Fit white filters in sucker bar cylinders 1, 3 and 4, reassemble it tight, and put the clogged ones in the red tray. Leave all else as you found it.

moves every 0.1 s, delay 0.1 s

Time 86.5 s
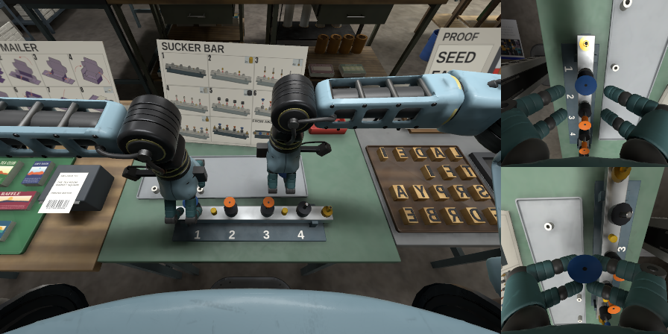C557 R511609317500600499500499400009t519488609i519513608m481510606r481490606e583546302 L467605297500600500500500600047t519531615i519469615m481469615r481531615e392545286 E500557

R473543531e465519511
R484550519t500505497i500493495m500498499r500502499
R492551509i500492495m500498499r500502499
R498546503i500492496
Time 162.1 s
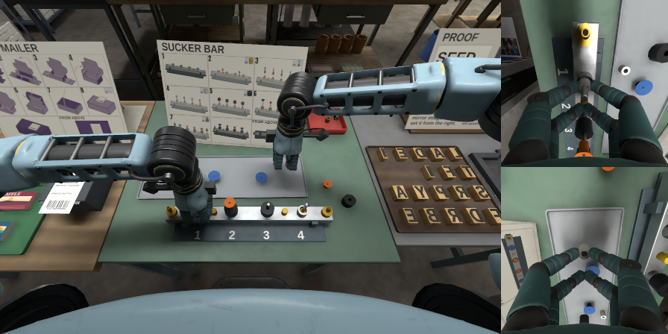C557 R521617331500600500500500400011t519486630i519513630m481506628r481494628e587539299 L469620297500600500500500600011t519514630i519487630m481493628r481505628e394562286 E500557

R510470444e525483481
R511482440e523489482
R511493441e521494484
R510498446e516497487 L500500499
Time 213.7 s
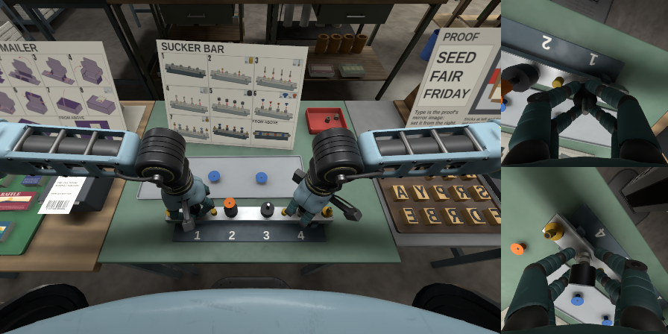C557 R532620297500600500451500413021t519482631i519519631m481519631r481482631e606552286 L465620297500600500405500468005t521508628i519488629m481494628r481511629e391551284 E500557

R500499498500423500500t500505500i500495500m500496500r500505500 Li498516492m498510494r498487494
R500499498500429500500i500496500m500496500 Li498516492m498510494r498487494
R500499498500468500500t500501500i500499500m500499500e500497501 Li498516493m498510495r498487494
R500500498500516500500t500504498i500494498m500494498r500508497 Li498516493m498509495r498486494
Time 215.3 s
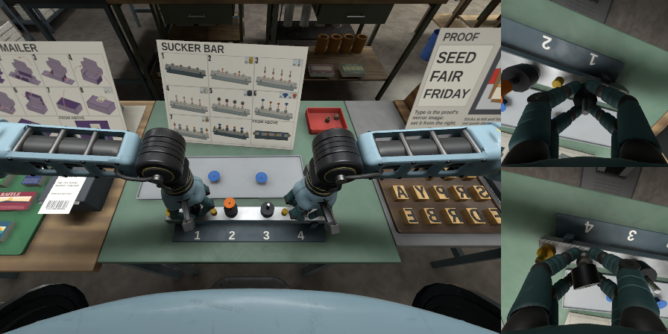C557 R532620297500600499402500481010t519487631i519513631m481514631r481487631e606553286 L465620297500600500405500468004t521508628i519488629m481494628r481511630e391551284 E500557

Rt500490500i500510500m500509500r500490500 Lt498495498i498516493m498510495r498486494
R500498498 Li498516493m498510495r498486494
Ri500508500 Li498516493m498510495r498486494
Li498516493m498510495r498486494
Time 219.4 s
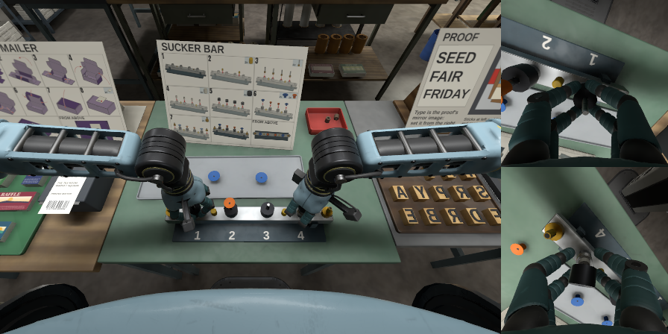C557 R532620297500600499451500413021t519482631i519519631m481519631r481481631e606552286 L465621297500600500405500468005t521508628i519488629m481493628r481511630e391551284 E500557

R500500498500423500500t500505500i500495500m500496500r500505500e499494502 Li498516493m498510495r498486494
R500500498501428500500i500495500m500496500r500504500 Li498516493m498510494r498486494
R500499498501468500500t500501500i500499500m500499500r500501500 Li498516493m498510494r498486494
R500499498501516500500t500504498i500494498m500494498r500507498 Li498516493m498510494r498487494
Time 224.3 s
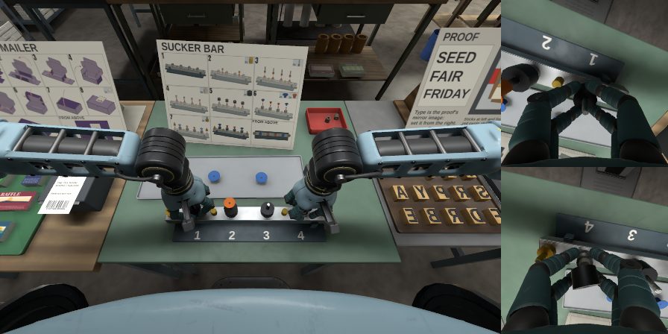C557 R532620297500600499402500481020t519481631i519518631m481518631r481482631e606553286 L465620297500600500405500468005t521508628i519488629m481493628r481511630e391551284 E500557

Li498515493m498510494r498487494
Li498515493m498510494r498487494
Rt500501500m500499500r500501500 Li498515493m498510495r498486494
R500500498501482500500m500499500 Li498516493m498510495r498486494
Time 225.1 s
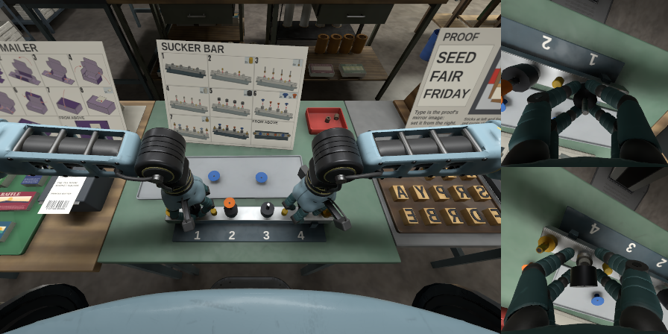C557 R532620297500600500422500437027t519479631i519521631m481521631r481479631e606552286 L465620297500600500405500468005t521508628i519488629m481493628r481511630e391551284 E500557

R500500498500423500500 Li498515494m498510495r498487494
R500499498500423500500t500505500i500495500m500494500r500504500 Li498515493m498510494r498487493
R500499498500425500500t500505500i500495500r500504500 Li498515493m498510494r498486493
R500500498500459500500r500504500 Li498516493m498510495r498486494
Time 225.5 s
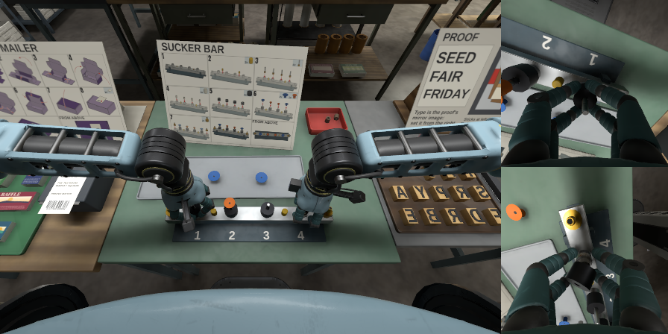C557 R532620297500600500489500401018t519484631i519517631m481516631r481482631e606551287 L465621297500600500405500468005t521508628i519488630m481493628r481511630e391551284 E500557

R500500498500507500500t500501500m500497499r500502500e501501500 Li498516493m498510494r498487494
R500500498501548500500t500505498i500492497m500491496r500508497 Li498516493m498510494r498487494
R500499498501569500500t500500501i500499500m500499500r500502500e502504499 Li498516493m498510494r498486494
R500499498501575500500t500500501m500502501 Li498516493m498510495r498486494
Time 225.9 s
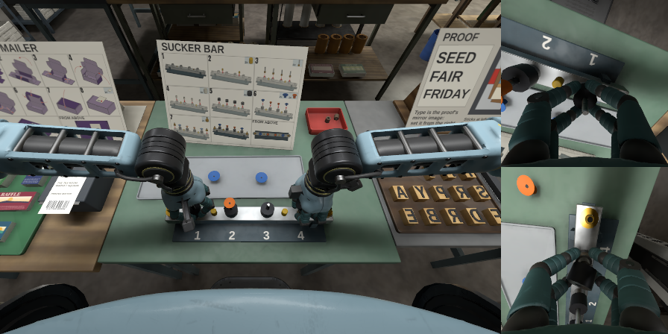C557 R532621297500600500504500400009t519487631i519513631m481511630r481486630e606551287 L465621297500600500405500468005t521508628i519488629m481493628r481511629e391551284 E500557

R500499499500577500500t500498501e500502500 Li498516493m498510495r498486494
R500499499500577500500r500499501 Li498516493m498510495r498486494
R500500498500576500500m500501500 Li498516493m498510494r498486494
R500500498500559500500 Li498516493m498510494r498486494
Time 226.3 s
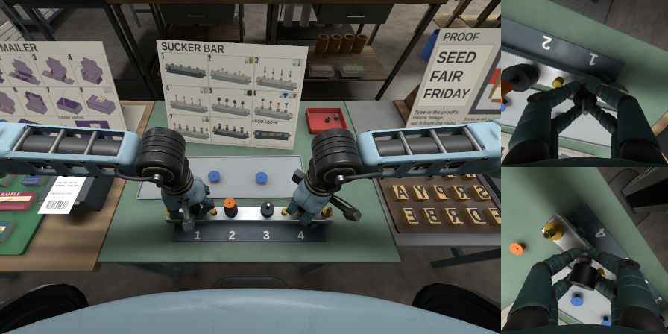C557 R532620297500600500418500443009t519487631i519512631m481513631r481487631e606553286 L465620297500600500405500468005t521508628i519488629m481493628r481511630e391551284 E500557

R500500498500535500500 Li498516493m498510494r498486494
Li498516493m498510495r498486494
Li498516493m498510495r498486494
Li498516493m498510495r498486494
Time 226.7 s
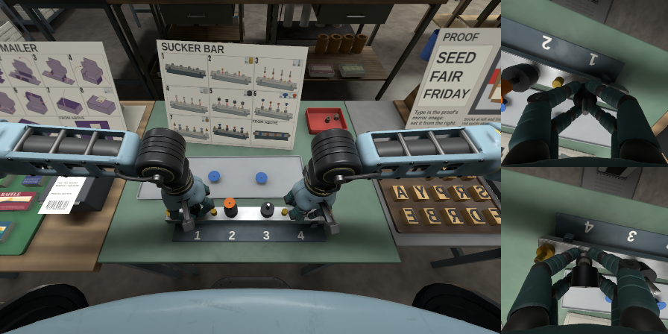C557 R531621297500600499402500480009t519487631i519513631m481513631r481487631e606554286 L465620297500600500405500468005t521508628i519488629m481493628r481511630e391551284 E500557

Li498516493m498510495r498486494
Rt500492500i500509500m500508500r500492500 Li498516493m498510495r498486494
R501498498t500490500i500510500m500510500r500491500 Li498516493m498510495r498486494
Li498516493m498510494r498486494
Li498516493m498510494r498486494
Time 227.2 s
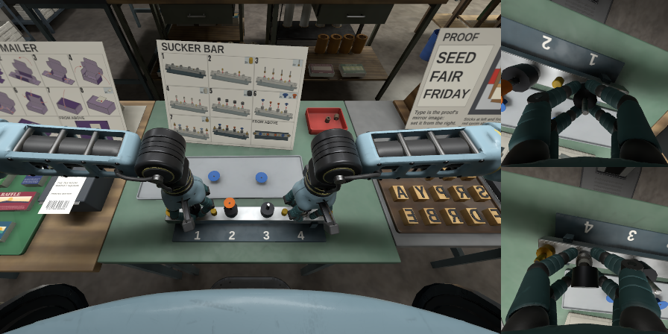C557 R532620297500600499402500481024t519480631i519520631m481520631r481481631e606554286 L465620297500600500405500468005t521508628i519488629m481493628r481511630e391551284 E500557

Rr500498500 Li498515493m498510494r498487494
Li498516493m498510495r498486494
R500499499501493500500t500501500i500499500m500499500r500501500 Li498516493m498510495r498486494
R500499499501471500500i500499500r500501500 Li498516493m498510495r498486494
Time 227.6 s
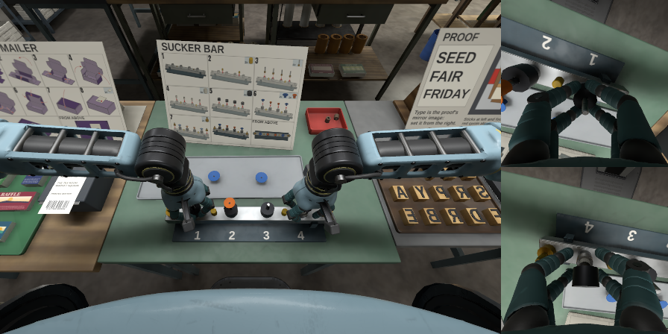C557 R532620297500600500402500479029t519477631i519522631m481523631r481478631e606554286 L465620297500600500405500468005t521508628i519488629m481493628r481511630e391551284 E500557

R500500498500447500500e498495502 Li498516493m498510495r498486494
R500500498500431500500 Li498516493m498510495r498486494
R500500498500425500500t500505500i500496500m500495500r500505500 Li498515493m498510495r498486494
R500499498500424500500 Li498515493m498510494r498487494
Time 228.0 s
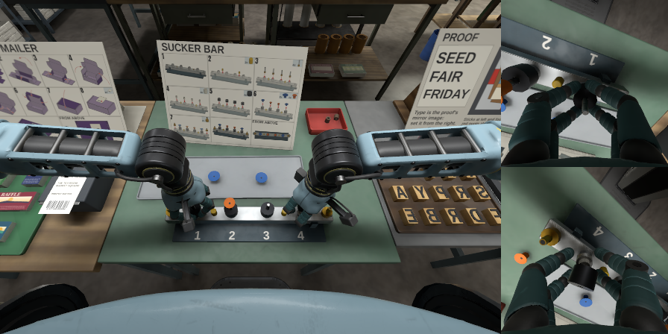C557 R532621297500600500429500429027t519478631i519521631m481522631r481479631e606553286 L465621297500600500405500468005t521508628i519488629m481493628r481511630e391551284 E500557

R500500498500423500500t500505500i500496500m500495500r500505500e499493502 Li498515493m498510494r498487494
R500500498500423500500t500505500i500496500m500495500r500505500 Li498515493m498510494r498487494
R500499499500438500500t500504500i500496500m500496500r500504500 Li498515493m498510495r498486494
R500499498500483500500t500501500i500498500m500499500r500501500 Li498516493m498510495r498486494
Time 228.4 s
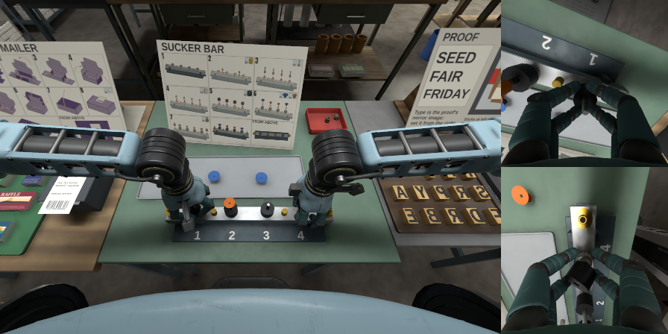C557 R532621297500600500511500401016t519485631i519517631m481516631r481485631e606551286 L465620297500600500405500468005t521508628i519488629m481493628r481511630e391551284 E500557

R500499498500529500500t500504498i500494498m500494498r500507498 Li498516493m498510495r498486494
R500500498501560500500t500509496i500487495m500487495r500514494e500503500 Li498516493m498510495r498486494
R500500498501573500500t500512495i500482493m500482492r500519492 Li498515493m498510495r498486494
R500500498500576500500i500487495m500486494r500514494 Li498515493m498510494r498487493
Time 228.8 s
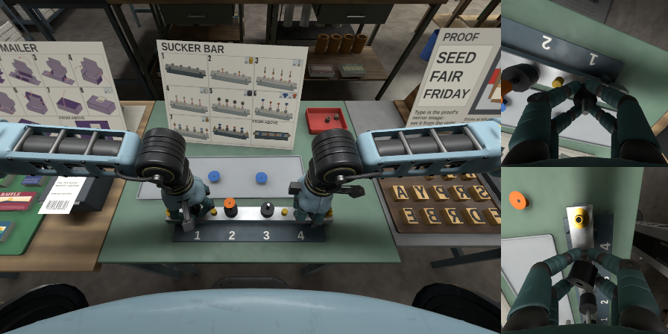C557 R532621297500600500472500404000t519493628i519506628m481507628r481494628e606551286 L465621297500600500405500468005t521508628i519488629m481493628r481511630e391551284 E500557

R500499498500577500500t500494503i500507503m500507503r500493503 Li498515493m498510494r498487493
R500499499500577500500i500508504r500492503e501506499 Li498515493m498510494r498487494
R500500498500570500500 Li498516493m498510494r498487494
R500500498500548500500m500503501 Li498516493m498510494r498486494
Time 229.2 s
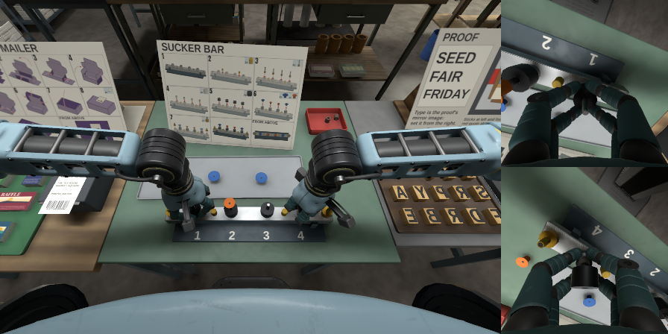C557 R532621297500600500412500452006t519488631i519511630m481511630r481490630e606553286 L465621297500600500405500468005t521508628i519488629m481493628r481511629e391551284 E500557

Li498516493m498510494r498486494
Lt498495497i498516493m498510495r498486494
Li498516493m498510495r498486494
Li498516493m498510495r498486494
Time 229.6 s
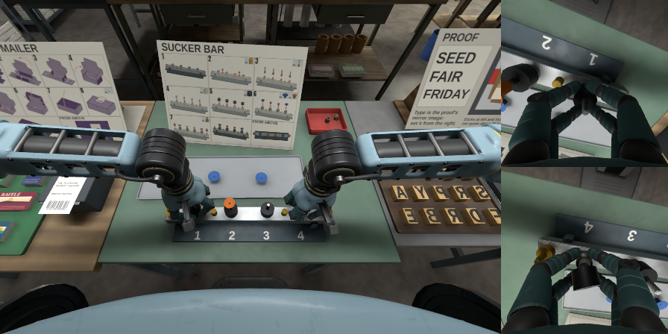C557 R532621297500600499402500481010t519487631i519513631m481513631r481487631e606554286 L465621297500600500405500468005t521508628i519488629m481493628r481511629e391551284 E500557

Rt500497500i500503500m500503500r500497500 Li498516493m498510495r498486494
R500498499t500490500i500510500m500510500r500490500 Li498516493m498510495r498486494
Li498516493m498510495r498486494
Li498516493m498510495r498486494
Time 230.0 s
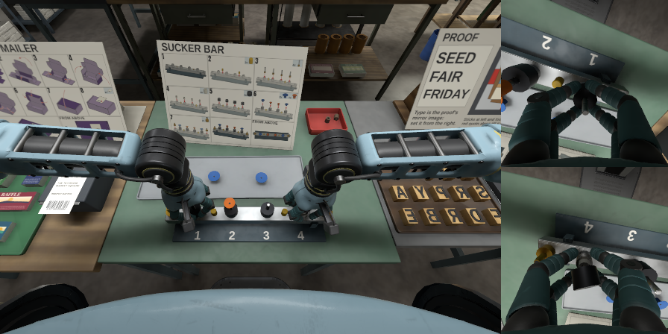C557 R532621297500600499402500481020t519482631i519518631m481517631r481482631e606554286 L465621297500600500405500468005t521508628i519488629m481493628r481511629e391551284 E500557

Li498516493m498510495r498486494
R500499498 Li498516493m498510495r498486494
R500499498501499500500t500501500i500499500m500499500r500501500 Li498516493m498510495r498486494
R500499498501482500500t500503499i500494498m500495499r500505499 Li498516493m498510495r498486494
R500499498500458500500t500501500i500499500m500499500r500501500e499494502 Li498516493m498510495r498486494
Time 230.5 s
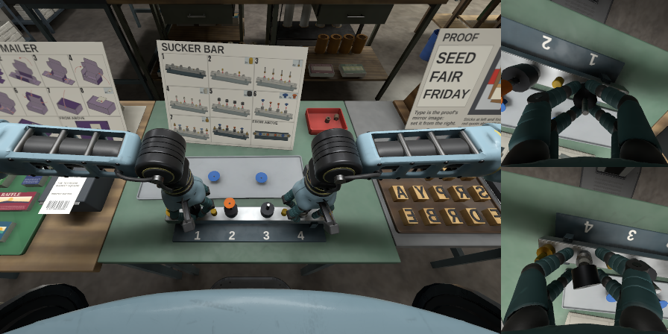C557 R531621297500600500402500481029t519477631i519523631m481522631r481477631e606554286 L465621297500600500405500468005t521508628i519488629m481493628r481511630e391551284 E500557

R500500498500438500500 Li498516493m498510495r498486494
R500500498500428500500t500501501i500499501m500499501r500501501 Li498516493m498510495r498486494
R500500498500424500500t500504500i500495500m500496500r500504500 Li498516493m498510495r498486494
R500500498500423500500t500505500e499493502 Li498516493m498510495r498486494
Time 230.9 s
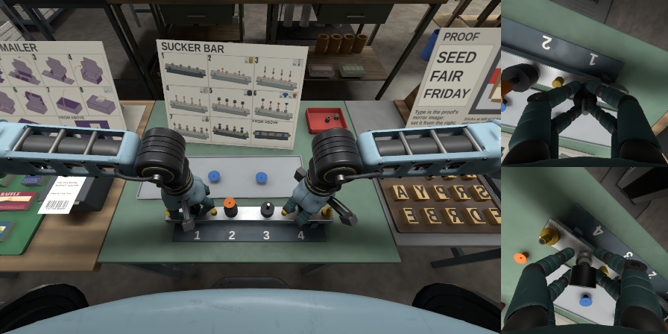C557 R532620297500600500429500429026t519479631i519521631m481521631r481479631e606552286 L465620297500600500405500468005t521508628i519488629m481493628r481511630e391551284 E500557

R501500498500423500500t500505500i500494500m500495500r500505500 Lt498495498i498516493m498510495r498486494
R500499498500424500500t500505500m500495500r500505500 Li498516493m498510495r498486494
R500499498500459500500t500502499i500497499m500497499r500503499 Li498516493m498510495r498486494
R500499499501507500500t500501500i500499500m500499500r500501500 Li498516493m498510495r498486494
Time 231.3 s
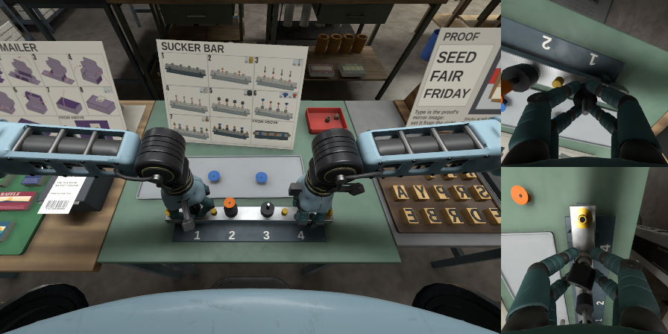C557 R532620297500600499511499401014t519485631i519514631m481515631r481484631e606550287 L465620297500600500405500468005t521508628i519488629m481493628r481511630e391551284 E500557

R500499499501548500500t500503499i500494498m500495498r500505498e499503500 Li498516493m498510495r498486494
R500500498501569500500t500508497i500487495m500488496r500512496 Li498516493m498510495r498486494
R500500498500575500500t500513495i500481491m500481492r500519492 Li498516493m498510494r498486493
R500500498500577500500t500498502i500504502m500503502r500498502e502505499 Li498516493m498510494r498486493
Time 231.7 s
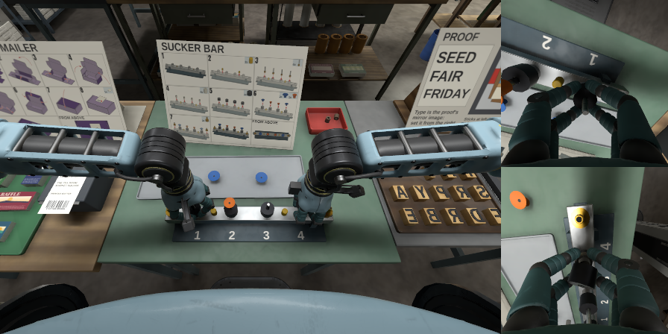C557 R531621297500600500472500404000t519491629i519506628m481508629r481492629e606552286 L465620297500600500405500468005t521508628i519488629m481493628r481511630e391551284 E500557

R501499498500577500500t500495502r500493503 Li498516493m498510494r498486493
R500500498500576500500t500495502 Li498516493m498510495r498486494
R500499498500559500500 Li498516493m498510495r498486494
R500500499500535500500i500502500 Li498516493m498510495r498486494
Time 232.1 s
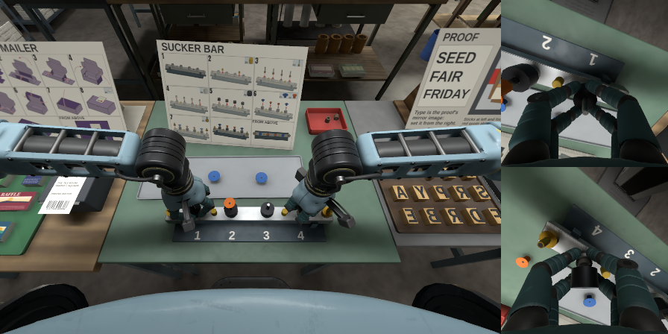C557 R532621297500600500412500452007t519488631i519511631m481512631r481488631e606553286 L465621297500600500405500468005t521508628i519488629m481493628r481511629e391551284 E500557

Li498516493m498510495r498486494
Li498516493m498510495r498486494
R500499498 Li498516493m498510495r498486494
Li498516493m498510495r498486494
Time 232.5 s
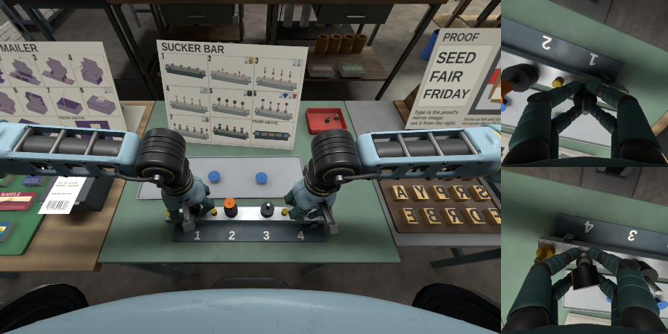C557 R532621297500600500402500481010t519487631i519513631m481513631r481487631e606554286 L465621297500600500405500468005t521508628i519488629m481493628r481511630e391551284 E500557

Rt500492500i500509500m500509500r500492500 Li498516493m498510494r498486494
R500498498t500490500i500510500m500510500r500490500 Li498516493m498510494r498486494
Rt500492500r500492500 Li498516493m498510494r498486494
Ri500504500 Li498516493m498510495r498486494
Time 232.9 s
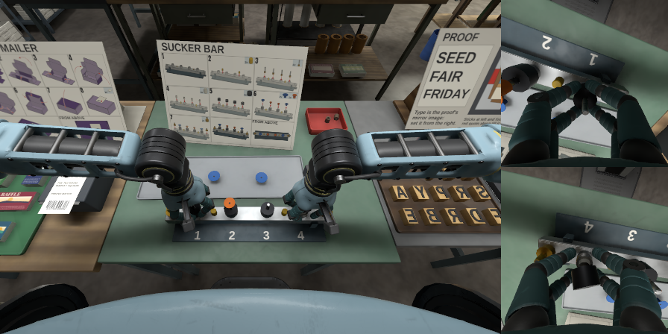C557 R532621297500600499402500481024t519479631i519520631m481520631r481480631e606554286 L465621297500600500405500468005t521508628i519488629m481493628r481511630e391551284 E500557

Li498516493m498510495r498486494
Rr500499500 Li498516493m498510495r498486494
R500499498501493500500t500501500i500499500m500499500r500501500e499497501 Li498516493m498510495r498486494
R500499498501471500500r500501500 Li498516493m498510494r498486493
R500499498500447500500 Li498516493m498510494r498486493
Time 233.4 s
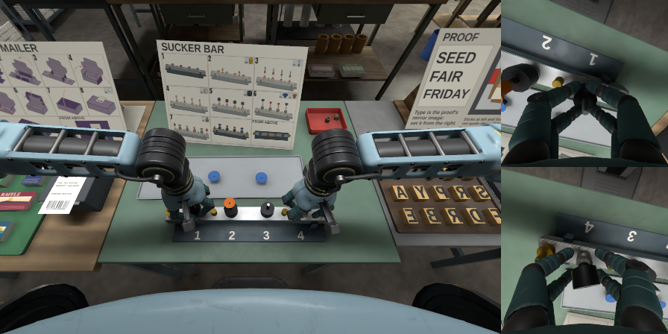C557 R531620297500600500403500476028t519478631i519522631m481522631r481478631e606554286 L465621297500600500405500468005t521508628i519488629m481493628r481511630e391551284 E500557

R500500498500431500500e499492502 Li498516493m498510494r498486493
R500500498500425500500t500505500i500495500m500495500r500505500 Li498516493m498510495r498486494
R500500499500424500500 Li498516493m498510495r498486494
R500500498500423500500t500505500i500495500m500495500r500505500 Li498516493m498510495r498486494
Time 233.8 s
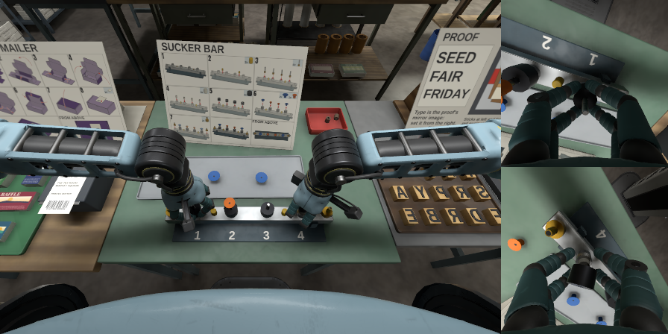C557 R531621297500600500447500415023t519481631i519520631m481520631r481481631e606552286 L465620297500600500405500468005t521508628i519488629m481493628r481511630e391551284 E500557

R500500499500423500500t500505500i500495500m500495500r500505500 Li498516493m498510495r498486494
R500500498500438500500t500502499i500498499m500497499r500503499 Li498516493m498510495r498486494
R501499498500482500500t500505498i500492497m500491497r500509497e498497501 Li498516493m498510495r498486494
R501499498501529500500t500501500i500499500m500498500r500501500 Li498516493m498510495r498486494
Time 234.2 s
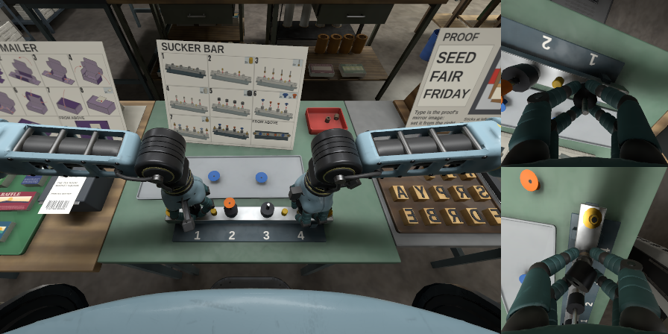C557 R531621297500600500524500403013t519486631i519515631m481515631r481486631e606551287 L465620297500600500405500468005t521508628i519488629m481493628r481511630e391551284 E500557

R500499498501561500500t500505498i500492497m500492497r500508497 Li498516493m498510494r498486493
R500500498501573500500t500509497i500487495m500487495r500513495 Li498516493m498510494r498486494
R500500498500576500500t500512495i500483492m500483492r500517492e500503500 Li498516493m498510494r498486494
R500500498500577500500t500505498i500492496m500491496r500509496 Li498516493m498510495r498486494
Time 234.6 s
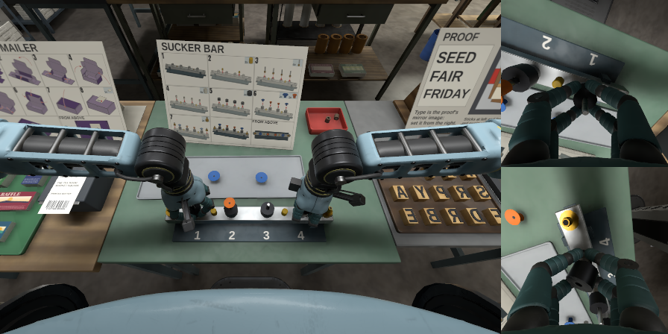C557 R532621297500600500461500408000t519492628i519506627m481506628r481494628e606552286 L465620297500600500405500468005t521508628i519488629m481493628r481511630e391551284 E500557

R500499498500577500500t500502500i500496499m500495498r500505498 Li498516493m498510495r498486494
R500499498500570500500t500500501i500500501m500498500r500502500 Li498516493m498510495r498486494
R500499499500547500500t500499502i500502502m500500501r500500501 Li498516493m498510495r498486494
R500500499500524500500t500498501i500502502m500502501r500498501 Li498516493m498510494r498486493
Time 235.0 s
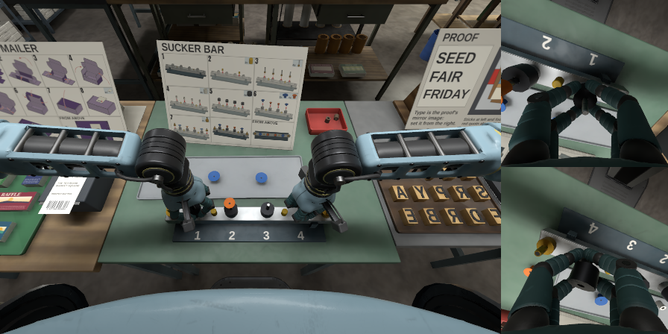C557 R531621297500600500405500469000t519492629i519506628m481507629r481493629e606554286 L465621297500600500405500468005t521508628i519488629m481493628r481511630e391551284 E500557

Rt500495501i500507502m500506502r500494502 Li498516493m498510494r498486493
Ri500506502 Li498516493m498510494r498486493
Rt500497501 Li498516493m498510495r498486494
Li498516493m498510495r498486494
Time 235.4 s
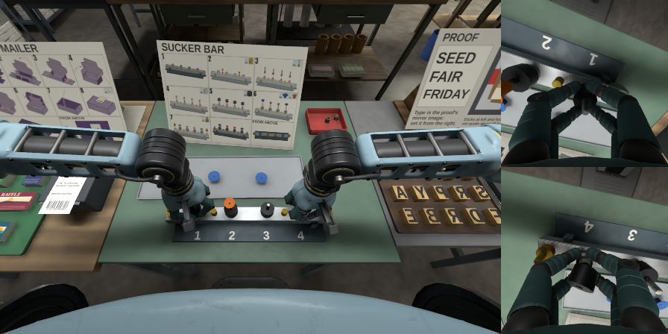C557 R531621297500600500402500481008t519488630i519511630m481511630r481489630e606554286 L465621297500600500405500468005t521508628i519488629m481493628r481511629e391551284 E500557

Rt500498500i500503500m500503500r500497500 Li498516493m498510495r498486494
Rt500490500i500510500m500510500r500490500 Li498516493m498510495r498486494
R500498498 Li498516493m498510495r498486494
Li498516493m498510495r498486494
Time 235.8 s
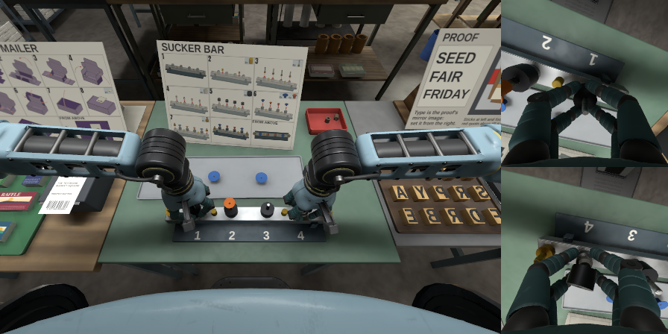C557 R531621297500600500402500481019t519482631i519517631m481517631r481483631e606554286 L465621297500600500405500468005t521508628i519488629m481493628r481511630e391551284 E500557

Li498516493m498510495r498486494
Li498516493m498510494r498486493
Rt500501500i500500501r500500501 Li498516493m498510494r498486493
R500499498500485500500t500503499i500496499m500496499r500504499 Li498516493m498510494r498486493
R500499498500461500500t500506498i500490497m500490497r500510497e501495501 Li498516493m498510495r498486494
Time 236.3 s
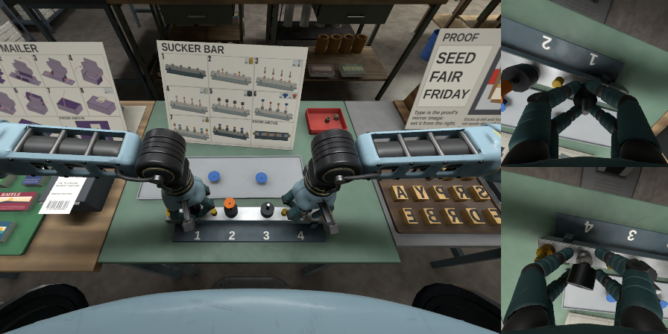C557 R531621297500600500402500480028t519478631i519522631m481522631r481478631e606554286 L465621297500600500405500468005t521508628i519488629m481493628r481511629e391551284 E500557

R500499498500439500500t500500501i500500499m500500501r500500499 Li498516493m498510495r498486494
R501500498500428500500t500499501i500501501m500501501r500499501 Li498516493m498510495r498486494
R500500498500424500500t500502501i500499502m500499502r500501502e499494502 Li498516493m498510495r497486494
R500500498500423500500t500505500i500498501r500502501 Li498516493m498510495r497486494
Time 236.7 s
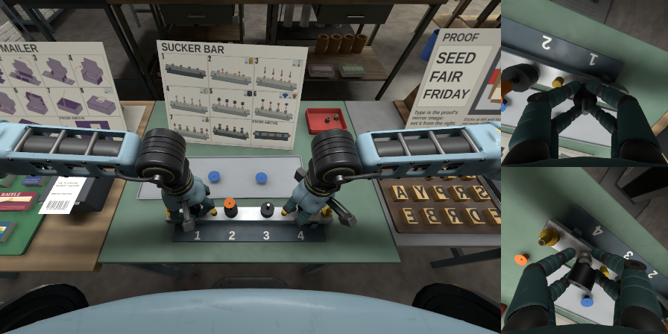C557 R532621297500600499436500423024t519479631i519519630m481519631r481481630e606552286 L465621297500600500405500468005t521508628i519488629m481493628r481511630e391551284 E500557

R500500498500423500500t500505500i500496500m500495500r500504500 Li498516493m498510495r497486494
R500499498500423500500t500505500i500496500m500496500r500504500e499493502 Li498516493m498510495r497486494
R500499498500454500500t500502499i500495498m500495498r500505498 Li498516493m498510495r497486494
R500500498500502500500t500507498i500488496m500488496r500512496 Li497516493m498510494r497486493
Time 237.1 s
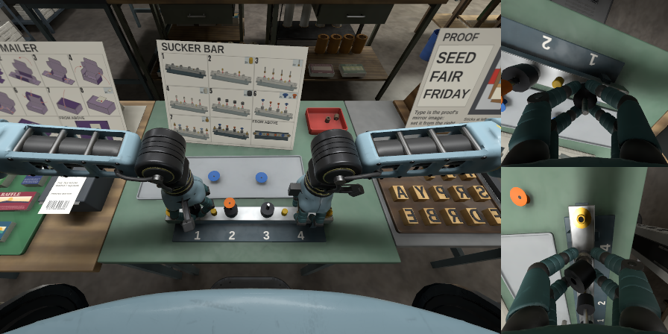C557 R532621297500600500509500400015t519485631i519516631m481515631r481484631e606551287 L465620297500600500405500468005t521508628i519488629m481493628r481511630e391551284 E500557

R500500499501545500500t500503499i500496499m500496499r500504499 Li497516493m498510494r497486493
R500500499501568500500t500507498i500491497m500491497r500509497 Li497516493m498510494r497486493
R500499498501575500500t500498501i500505502m500505502r500495502e501506499 Li497516493m498510495r497486494
R500499498500577500500 Li497516493m498510495r497486494
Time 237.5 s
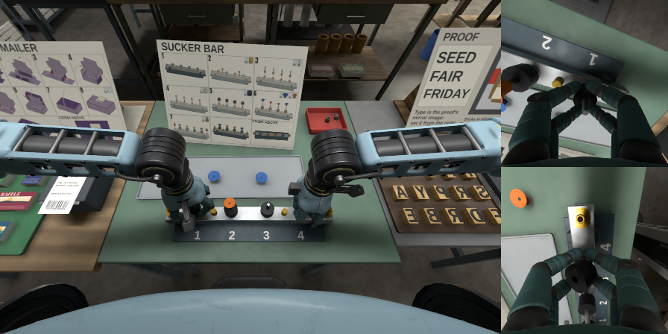C557 R532621297500600500485500401002t519490630i519508629m481507629r481492629e606551287 L465620297500600500405500468005t521508628i519488629m481493628r481511629e391551284 E500557

R500499498500577500500t500496502e502503499 Li497516493m498510495r497486494
R500500498500577500500 Li497516493m498510495r497486494
R500500498501561500500i500501501r500499501 Li497516493m498510495r497486494
R500500498501537500500 Li497516493m498510495r497486494
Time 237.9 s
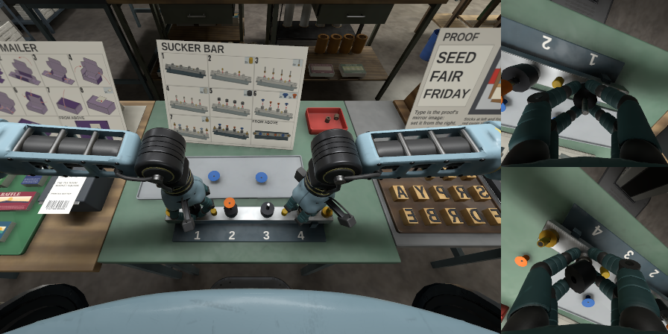C557 R532621297500600500413500450009t519487631i519513630m481512631r481487630e606553286 L465620297500600500405500468005t521508628i519488629m481493628r481511630e391551284 E500557

R501500498500516500500 Li497516493m497510494r497486493
Li497516493m497510494r497486493
Li497516493m497510494r497486493
Li497516493m497510495r497486494
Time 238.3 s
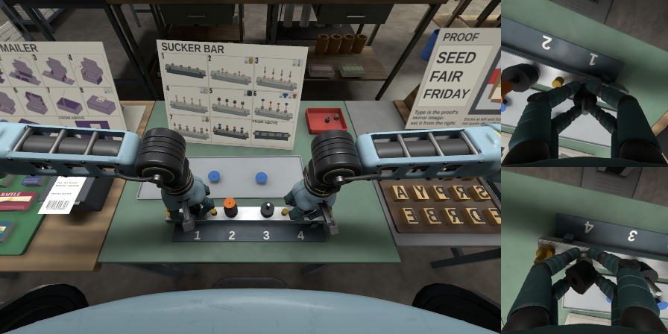C557 R532621297500600500402500481010t519487631i519513631m481512631r481487631e606554286 L465620297500600500405500468005t521508628i519488629m481493628r481511630e391551284 E500557

Rt500493500i500507500m500508500r500493500 Li497516493m497510495r497486494
R500498498t500490500i500510500m500510500r500491500 Li497516493m497510495r497486494
Li497516493m497510495r497486494
Ri500505500 Li497516493m497510495r497486494
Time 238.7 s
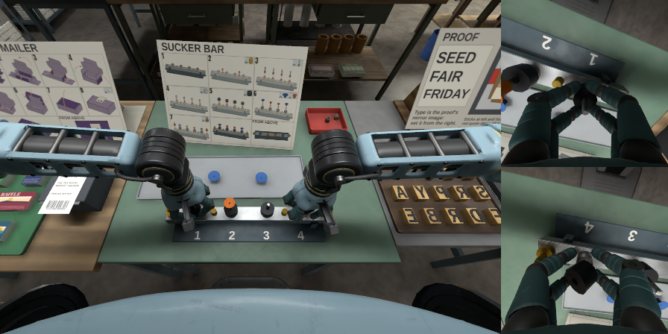C557 R532621297500600499402500481026t519479631i519521631m481520631r481480631e606554286 L465620297500600500405500468005t521508628i519488629m481493628r481511630e391551284 E500557

Li497516493m497510495r497486494
R500499499 Li497516493m497510494r497486493
R500499499501494500500t500501500i500499500 Li497516493m497510494r497486493
R500499499500473500500m500499500 Li497516493m497510494r497486493
R500499498500449500500r500501500e498495502 Li497516493m497510495r497486494
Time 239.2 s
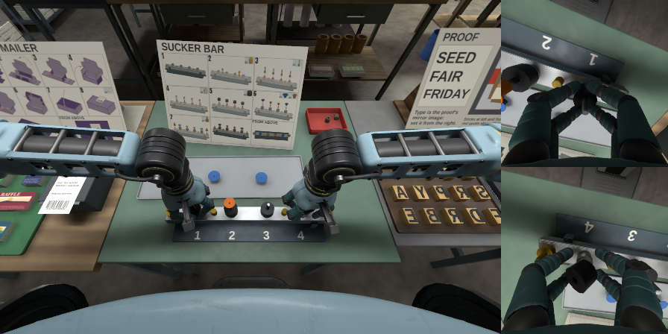C557 R532621297500600500403500477028t519478631i519522631m481522631r481478631e606554286 L465620297500600500405500468005t521508628i519488629m481493628r481511629e391551284 E500557

R500500498500432500500 Li497516493m497510495r497486494
R500500498500426500500t500505500i500495500m500496500r500505500 Li497516493m497510495r497486494
R500500498500424500500m500496500r500505500e499493502 Li497516493m497510495r497486494
R500500498500423500500t500505500i500495500m500496500r500505500 Li497516493m497510495r497486494
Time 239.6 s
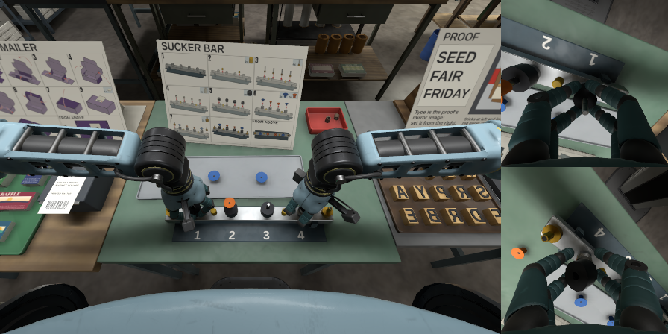C557 R532620297500600500436500423026t519479631i519521631m481521631r481479631e606552286 L465620297500600500405500468005t521508628i519488629m481493628r481511630e391551284 E500557

R500500498500423500500t500505500i500494500m500496500r500505500 Li497516493m497510495r497486494
R500499498500434500500t500504500i500496500m500496500r500504500 Li497516493m497510495r497486494
R500499498500478500500t500501500i500499500m500499500r500501500 Li497516493m497510494r497486493
R500499498500525500500t500505498i500493497m500493498r500507497e501500500 Li497516493m497510494r497486493
